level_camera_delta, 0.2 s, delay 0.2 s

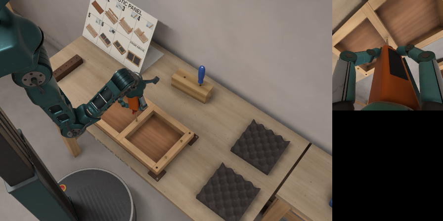R -126 1167 796, 0 100 -3, -26 -3 -97, 39, tips 0 -23 150, 25 14 152, -27 15 151. Base. Camera 1351, 0 84 55, 100 0 0

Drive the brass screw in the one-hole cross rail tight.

R500511500500500501485t500525487i463479476m536479478 B500500500
